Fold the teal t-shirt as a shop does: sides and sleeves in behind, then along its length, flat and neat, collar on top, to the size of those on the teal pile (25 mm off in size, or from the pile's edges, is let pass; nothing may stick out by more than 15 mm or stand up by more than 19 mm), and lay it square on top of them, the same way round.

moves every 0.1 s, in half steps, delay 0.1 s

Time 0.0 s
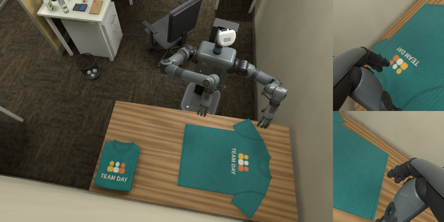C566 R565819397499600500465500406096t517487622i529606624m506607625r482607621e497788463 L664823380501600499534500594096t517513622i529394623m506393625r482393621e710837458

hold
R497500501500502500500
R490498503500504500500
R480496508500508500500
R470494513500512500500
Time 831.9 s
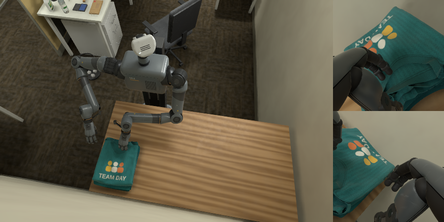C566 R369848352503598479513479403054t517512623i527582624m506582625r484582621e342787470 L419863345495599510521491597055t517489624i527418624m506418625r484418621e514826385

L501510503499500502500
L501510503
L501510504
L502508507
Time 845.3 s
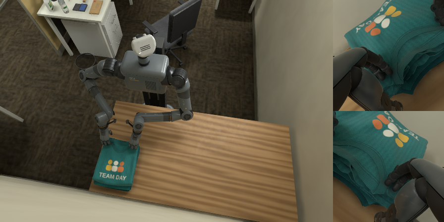C566 R389870356508599508493509401054t517512623i527582624m506582625r484583621e349807458 L436871349496599510528491596055t517489624i527418625m506418625r484418621e532828391

R502502507 L502500507
Lr500500501
Ri500500501 Lm500501499
R500500500
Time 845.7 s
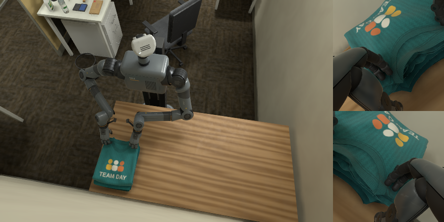C566 R389870358508599508493509401054t517512623i527582625m506583625r484583621e349807459 L437871350496599510528491596054t517489624i527419624m506418624r484417622e533828392

hold
Lm500501500
Rr500499500 Li500500501r500500499
hold
Rm500499500 Lm500500501
hold
Ri500500499
L500502500r500501500
Li500499499
Rm500498500
hold
Lm500499500
hold
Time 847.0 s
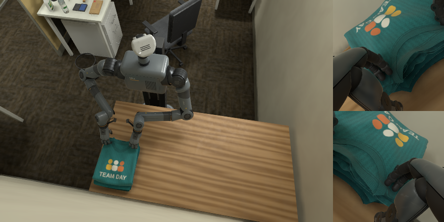C566 R389870358508599508493509401054t517512623i527582624m506582625r484582621e349807459 L437871350496599510528491596054t517489624i527418625m506418625r484418621e533828392

hold
Rm500499500 Li500500501
Rr500500501 Lr500500501
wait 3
Rr500499499
Lr500500499
Lm500499500
Rm500499500
Rm500499500r500501500 Li500500499
Rm500499500
Rm500499500
Rm500499500
Rm500500499
Rm500500499
Rm500499500 Li500500501
Rm500500501
Lr500500501
hold
Rm500499500
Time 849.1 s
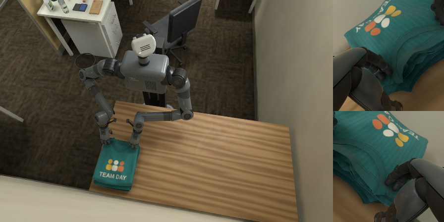C566 R389870358508599508493509401054t517512623i527582624m506583625r484582621e349807459 L437871350496599510528491596054t517489624i527418625m506418624r484418622e533828392

hold
hold
hold
Lr500501499
hold
hold
Li500500499m500499501
hold
Lr500499500
Rm500499499 Lm500499500
hold
hold
Rm500499500
Li500500501
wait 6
Rm500499501
hold
Lm500499500
hold
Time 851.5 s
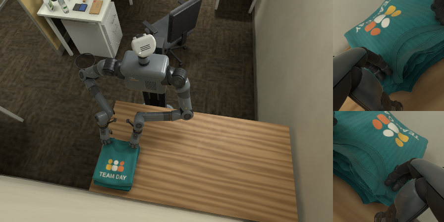C566 R389870358508599508493509401054t517512623i527582624m506582625r484582621e349807459 L437871350496599510528491596054t517489624i527418625m506418625r484418621e533828392

Li500500499
R499502502
R501502504 L501502504
R500500506 L502502507
R499500508m500499499 L504502508m500499500
R501502509 L504502508
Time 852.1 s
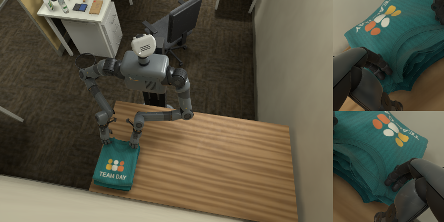C566 R389870358508599508493509401054t517512623i527582624m506582625r484582621e349807460 L437872351496599510528491596055t517489624i527418624m506417625r484417621e533828392

R501502509 L503502510r500501501
R501500509 L503502510i500501501m500502500
R499500508 L504500508
R499502508r500499500 L504502508
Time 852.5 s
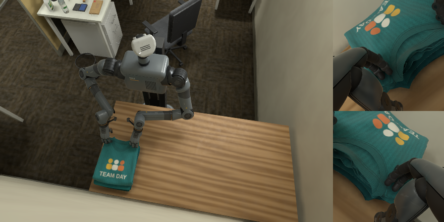C566 R389870360508599508493509401054t517512623i527582624m506582624r484583621e349806461 L437872353496599510528491596056t517489624i527417625m506416625r484417621e534829393

R499502508 L504502508m500502500
R501500509 L504502508
R501500509 L503502510m500502500r500501499
R500502506m500500501 L501500509i500502500
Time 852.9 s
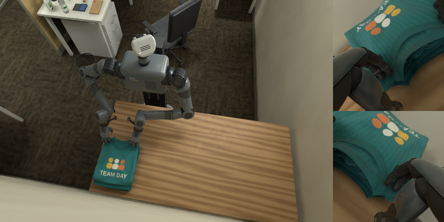C566 R389871362508599508493509401054t517512623i527582624m506582624r484582621e349806463 L438872354496599510528491596055t517489624i527417625m506417625r484418622e535829394

R500500506i500499501 L502502507m500502500
R500500506 L502502507
hold
Li500502499m500502499
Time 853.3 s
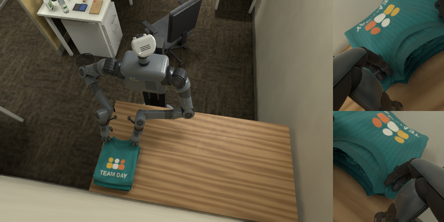C566 R389871363508599508493509401054t517512623i527582625m506582625r484582621e349805464 L438872355496599510528491596055t517489624i527418625m506418625r484418621e535829395

hold
Rm500500499 Lr500499500
hold
L500500500m500499501
Ri500499499 Lr500500501
hold
Li500501501
Lm500499500
hold
Li500501500m500498500
Li500500499
R500498500m500499500 L500500500
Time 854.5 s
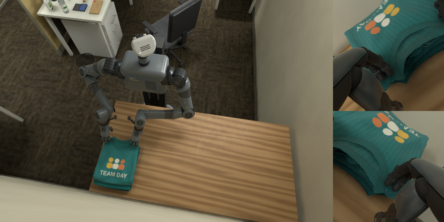C566 R389871363508599508493509401054t517512623i527581624m506582624r484582621e349805464 L438872355496599510528491596054t517489624i527419625m506418624r484417622e535829395

R500494500i500500501m500499501 L500494500r500501499
R500486500 L500486500i500500501
R500476500498500499500 L500474500
R499464497 L501462498497500501500
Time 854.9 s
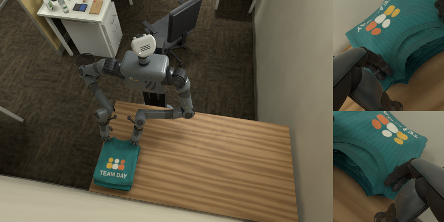C566 R389868363508599508493509401054t517512623i527582625m506582625r484582621e349804464 L438870356496599511528491596055t517489624i527418625m506417624r484418621e535829395

R499454497497498501500m500501499 L502452494m500501500r500499500
R496448492496498501500i500500499 L503446491496500501500
R493446485496498501500 L502444482496502501500
R490448475495496502500 L503446473494502500500e497486471
